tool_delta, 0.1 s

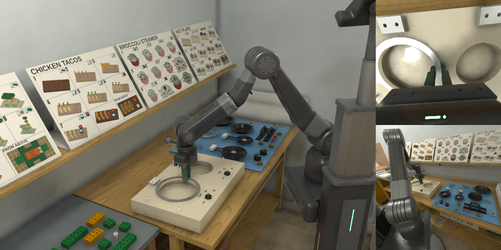R -31 757 1240, 0 100 1, 47 -1 88, 14. Base. Camera 830, -1 39 92, 100 3 0

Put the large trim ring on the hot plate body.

R500500500500500500514
